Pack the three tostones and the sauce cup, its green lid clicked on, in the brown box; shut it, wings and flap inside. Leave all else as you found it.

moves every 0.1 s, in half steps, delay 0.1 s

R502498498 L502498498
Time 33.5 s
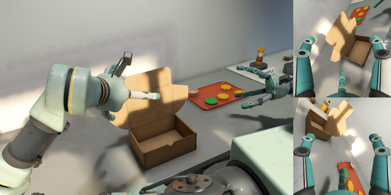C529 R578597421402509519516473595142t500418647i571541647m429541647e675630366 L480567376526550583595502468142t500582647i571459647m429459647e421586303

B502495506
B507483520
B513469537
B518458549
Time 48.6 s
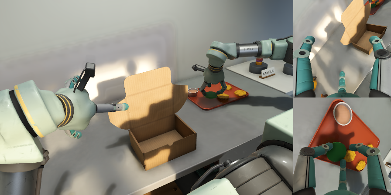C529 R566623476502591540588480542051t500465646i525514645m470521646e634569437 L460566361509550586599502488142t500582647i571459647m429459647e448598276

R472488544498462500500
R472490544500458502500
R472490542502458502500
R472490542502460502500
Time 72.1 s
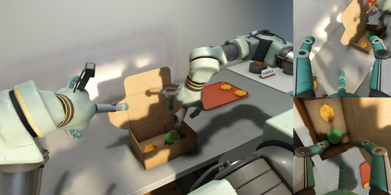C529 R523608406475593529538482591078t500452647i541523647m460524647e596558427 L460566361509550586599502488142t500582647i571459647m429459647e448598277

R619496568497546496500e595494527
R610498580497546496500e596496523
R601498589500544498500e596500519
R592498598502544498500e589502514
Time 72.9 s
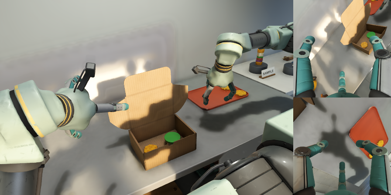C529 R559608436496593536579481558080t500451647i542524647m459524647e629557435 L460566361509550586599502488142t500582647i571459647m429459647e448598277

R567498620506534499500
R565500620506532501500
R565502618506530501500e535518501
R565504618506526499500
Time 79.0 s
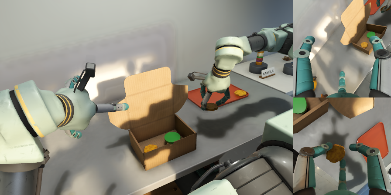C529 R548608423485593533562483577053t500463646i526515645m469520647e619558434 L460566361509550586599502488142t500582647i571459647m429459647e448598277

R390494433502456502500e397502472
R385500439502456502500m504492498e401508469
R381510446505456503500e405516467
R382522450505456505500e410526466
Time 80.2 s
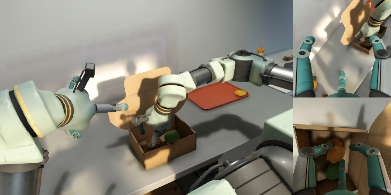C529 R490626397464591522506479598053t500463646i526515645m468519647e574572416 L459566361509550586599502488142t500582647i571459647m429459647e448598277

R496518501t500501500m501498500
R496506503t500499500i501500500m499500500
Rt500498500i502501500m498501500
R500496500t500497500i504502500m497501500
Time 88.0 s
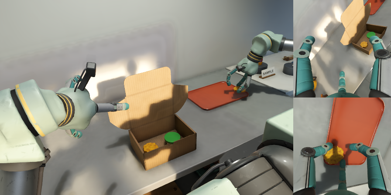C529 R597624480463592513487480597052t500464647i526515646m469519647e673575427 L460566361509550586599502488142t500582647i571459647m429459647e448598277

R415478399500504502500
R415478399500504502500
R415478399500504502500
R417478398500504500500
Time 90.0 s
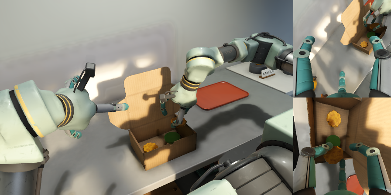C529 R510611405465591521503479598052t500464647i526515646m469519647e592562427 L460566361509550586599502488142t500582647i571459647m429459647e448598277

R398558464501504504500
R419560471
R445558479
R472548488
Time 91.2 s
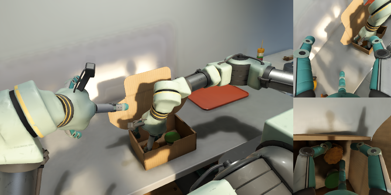C529 R487628397464591522506479598060t500460647i530516646m466521647e572574414 L460566361509550586599502488142t500582647i571459647m429459647e448598277

Rt500497499
hold
hold
R504496499
hold
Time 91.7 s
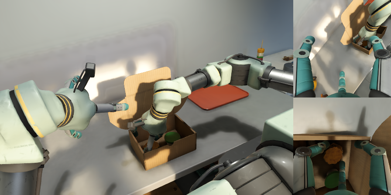C529 R487628397464591522506479598073t500455646i538522647m462523647e572574414 L460566361509550586599502488142t500582647i571459647m429459647e448598277

hold
R510476501e504496501 L504496528494504497500
R516454502 L503496554487506494500
R527446504500498502500 L501498564483506490500
R537454505503498504500 L500498557484506490500
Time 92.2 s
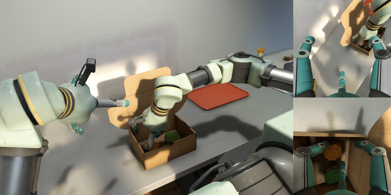C529 R488624398464591522506479598073t500455646i538522647m462523647e573572415 L460566367513554583599499486142t500582647i571459647m429459647e447593278

R543464506503496506500 L498498547486506490500
R543468506503496508500 L500498544486506490500
R552464511505494509500 L501498552482506488500
R575454518510488515500 L504502570476508485500
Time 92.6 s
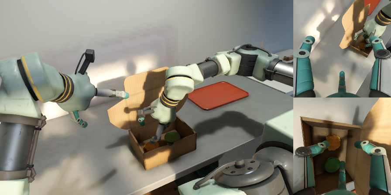C529 R495617399460589522504478597073t500455646i538522647m462523647e579568420 L459567375520560577598491482142t500582647i571459647m429459647e444583282

R597446529513486520500e607486558 L506502584471510480500
R612450537511486523500e628498561 L505502594469510478500
R617462542509488521500t500493500i507504500m493503500e637510556 L504500598467508478500
R617474546508490517500t500484500i514508500m486508500e642518547 L496502604467508478500
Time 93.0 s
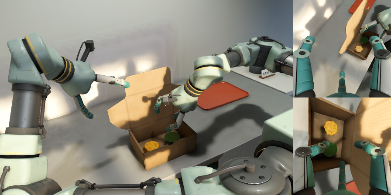C529 R511609404448582525500471596074t500455646i539522647m462523647e596565429 L460568390532570564595475479142t500582647i571459647m429459647e443580303

R609482545506492513500t500478501i520512500m480511500e634522534 L494504606469510478500
R592486540503494510500t500475500i523513499m477513499e618516522 L499512607469512478500
R567490529503496506500t500479500i519511500m481511499e587512512 L510524598471512482500
R538494515i512507499m487507499 L523538578476512485500
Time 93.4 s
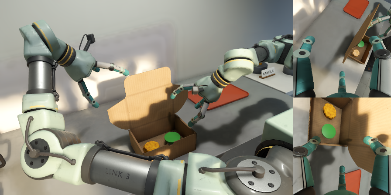C529 R529606412440576524498468595128t500427647i562536647m438536647e620568436 L459570409546576546588458480142t500582647i571459647m429459647e447571326

L530550554482510488500
Rt500498500 L533556534486508490500
L529548520491506493500
L519528509495502497500
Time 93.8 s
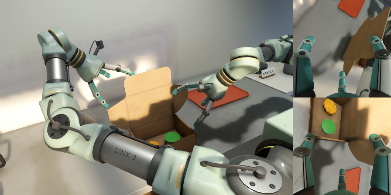C529 R532605414439575525498467594142t500418647i570541646m429541646e626568437 L464579418555576534584449479142t500582647i571459647m429459647e452569340

hold
hold
L504496497500500500500
hold
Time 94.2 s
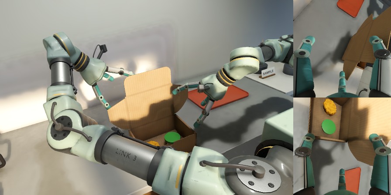C529 R532605414439576525498467594142t500417647i570541646m429541646e626568437 L466582419556576533583448480142t500582647i571459647m429459647e453571342

R502498500
hold
R502498500
R498504502 L505496495
R495514505 L507496489500498500500
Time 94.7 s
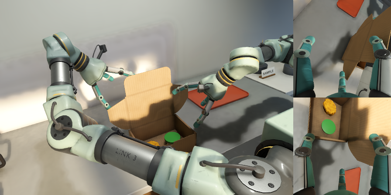C529 R532605414439576525498467594142t500417647i570541646m429541646e626568437 L466582419556576532583448480142t500582647i571459647m429459647e453571342

R493524505 L510496483500494502500
R493530505 L511496474498492502500
R496526503 L516498468498494502500
R500518500 L521498463498496502500
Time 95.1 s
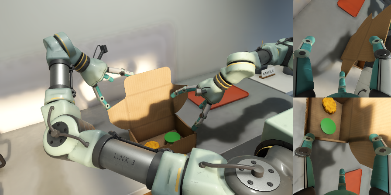C529 R530610415439576525498467594142t500417647i570541646m429541646e625571437 L467581416554577534584449483142t500582647i571459647m429459647e451573339

R502514500t500501500 L531502461498498502500e489528477
Ri500502500e496512501 L537508461499500504500e491532481
Rt500499499 L544516466497500505500
Ri499505500 L549524473497502505500m499502500
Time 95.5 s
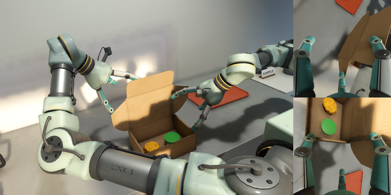C529 R530610414438575523497468595142t500420647i571537647m429541646e626573437 L471582410552578534585450484142t500581647i571459647m430458647e449577334

Rt500498499i500506500 L552532481497502505500
Ri500507499 L551538489498500502500t500502499
Rt500497499i500507499 L548542497m499502500
Ri500508498 L543544506502498498500
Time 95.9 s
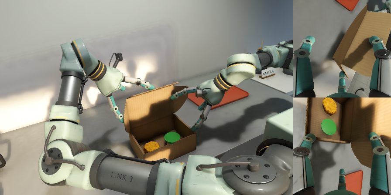C529 R530610415438575523497469595142t500419647i571537648m429541646e626574437 L479588406550580533586452485142t500583646i571459647m429458646e448583332

Ri500508498 L534538515502498498500
Rt500497499i499508498 L526528525500496500500t500499501
L508512531497486505500t500498501
L493500533495474509500
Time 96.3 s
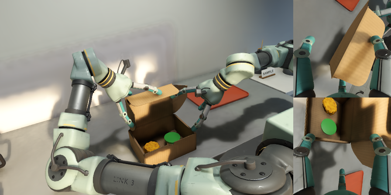C529 R530611415439576522497469595142t500418646i571543646m429541646e626574437 L484594409551579534586451487142t500584646i571459647m428459646e450589333

Ri501500500 L479492537494464513500t500497501m501501501
Rt500498500i501496501 L475492540490460514500
Ri500495501 L474496542488460516500t500497501m502501501
L475502540486464516500
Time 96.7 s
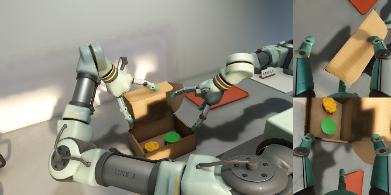C529 R530611415439576522497470595142t500418647i571544646m429541646e626574437 L480593416538584539590456507142t500583646i571459647m427459646e451586336

L480508533488472514500m503501501
L487508524491480511500t500497502
L494508513495488507500
Rt500499499 Lm502500501
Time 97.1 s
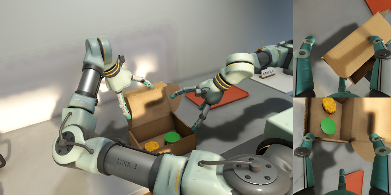C529 R530611415439576523498470595142t500417647i570541646m429541646e626574437 L476594421525589538590464525142t500584646i571459647m429459647e452581341

Lt500495502
hold
Lt500494502
R502508500t500499500 Lm501501500
R502500500
R504492501 Lt500494502m500502500
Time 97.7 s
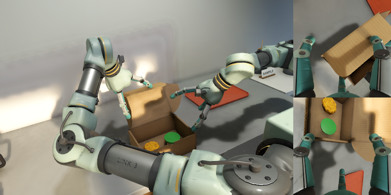C529 R530611415439576523498470595142t500418646i570541646m429541646e626574437 L476594422525589538589464527142t500583646i571459647m430458647e453581342

R518488512503498495500
R534488528501496490500 Lt500493502
R559500548496496482500t500501500
R578518564493496477500
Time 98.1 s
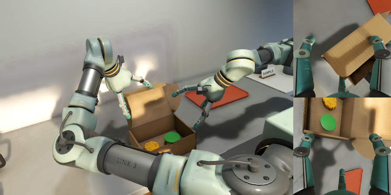C529 R533610418442578522495469595142t500417646i571541646m429541646e629572437 L476594422525589538589464527142t500583646i571459647m429459646e453581342

R583530575490498473500 Lt500492502
R574532579490498475500
R539522575493498481500 Lm501502501
R499512569496500488500 Lt500493503
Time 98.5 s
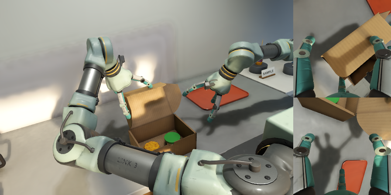C529 R547615431454587517489476596142t500418646i571541646m429541646e641570437 L476594422525589538589464526142t500582646i571459647m429458646e453581342

R472502542 Lm501503501
R461496513 Lt500493503
R473484483
R487476463 Lt500492503m502503501
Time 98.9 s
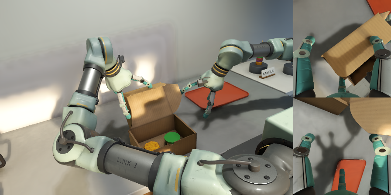C529 R543616438457589515488478597142t500418646i570541647m429541646e639570437 L476594422525589538589464527142t500583646i571459647m428459646e453581342

R495472450
R494472442i504499499 Lm502503502
R488474441i505498499
R480474444i505498499
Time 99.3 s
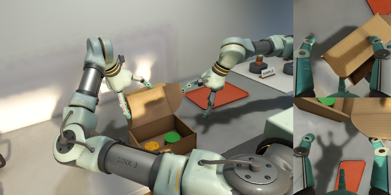C529 R542611431457589516489477597142t500418646i569543647m429541646e635567437 L476594422525589538589464526142t500582647i571459647m428458646e453581342

R469474452500498498500 Lm503504502
R462472461i503498500
R469476468 L503504494500502500500m503504501
R482482472 L506502487504506499500m503504501
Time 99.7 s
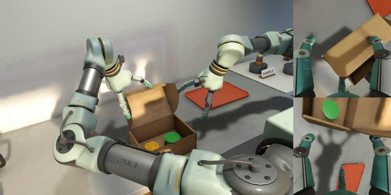C529 R536607423457589516488477597142t500418646i571541647m429541646e628563436 L476594422525589538589464527142t500582647i571459647m428459647e453581342

R496490468i502499499 L511498476507512495500m503504501e494522487
R503494461 L518496467511520492500e491530477
R510498454i502500499 L523498460513528490500e490534475
R516504453 L526500458513534490500e490528473
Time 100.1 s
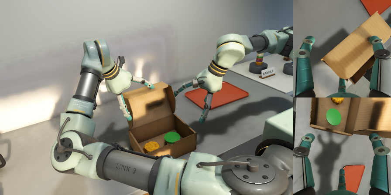C529 R535606417458589516488477597142t500418646i571540647m429541646e624561435 L478594418531586540590459518142t500582647i571459647m429459647e452584339

R520510455 L528504458511538492500e493524479
R520516457 L531510459507540495500e496522482
R521520459 L533514459508540497500
R519524461i501500499 L535520461508540501500
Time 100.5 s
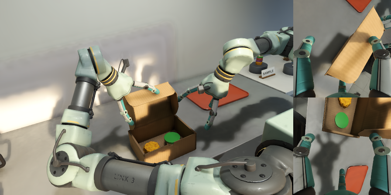C529 R538608409457589516488477597142t500418646i572540647m429541646e623561435 L483595411544582537589454495142t500580647i571459647m430460647e450588334

R517528463i501501499 L533524461511538507500t500495501
R517532465 L533528463514536512500t500496501m501502501
R516536470 L532530465514532516500
R514538472 L530534468513530518500t500496501
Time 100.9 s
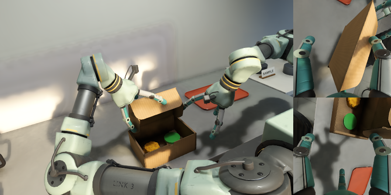C529 R541613403457589516488477597142t500418646i571541646m429541646e622563436 L488599405548581532587459473142t500580647i571459647m429460647e449592331

R511534478i501501500 L525530474510526517500m502501501
R508526485 L520526483508520513500t500497501
R505514491 L513514490
L507506495
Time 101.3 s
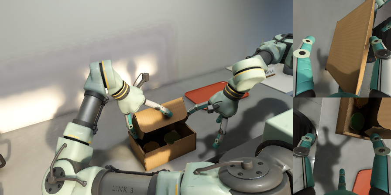C529 R543619399457589516488477597142t500418646i571542647m429541646e620567436 L492604401546584530585469458142t500580647i571459647m429460647e448594327

L504500497502502502500t500498501m501500501
Ri501499499
hold
Lt500499501
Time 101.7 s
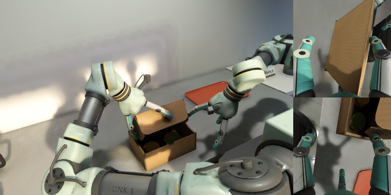C529 R543620399458589516488477597142t500418646i571541646m429541646e620567436 L492605400545584530585470456142t500581647i571459647m429459647e448594327

hold
R504496501e504512501 Lm502500500
R509492507500496498500i501500500e514506502
R511486519499494496500
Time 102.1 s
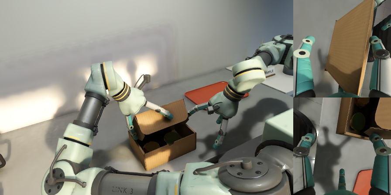C529 R543620399458589516488477597142t500418646i571541646m429541646e620568436 L492605400546584530585470456142t500581647i571459647m429460647e448594327

R509474535497488496500i502500500 Lt500499500
R501460552497486496500 L504498499
R489446568500482498500
R473442564500480498500i499500500
